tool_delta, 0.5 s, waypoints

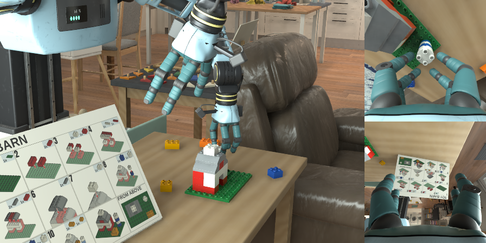R -9 245 940, -35 92 17, -43 0 -90, 112, tips 19 -66 131, 19 66 131, -19 66 131, -19 -66 131. L 128 544 1467, 0 100 -1, -33 1 95, 41, tips 19 29 131, 19 -28 131, -19 -17 129, -19 17 129. Base. Camera 626, 0 30 95, 100 -1 0

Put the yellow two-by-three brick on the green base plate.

R500500500m500500500r500500500 L501504472500500500506t500504501i500495501m500484503r500516503 B500500500
